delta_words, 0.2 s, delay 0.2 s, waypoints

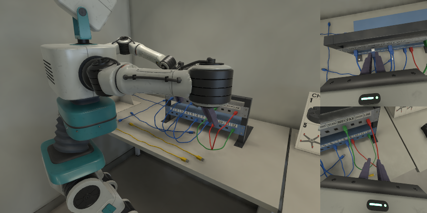R 234 349 715, 46 87 20, 40 0 -92, 23. L 115 346 994, 29 87 40, 81 1 -59, 13. Base. Camera 530, 0 36 93, 100 0 0

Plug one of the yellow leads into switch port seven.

R right 0 tipaway 0 L right 6 away 8 close 13 B500500500
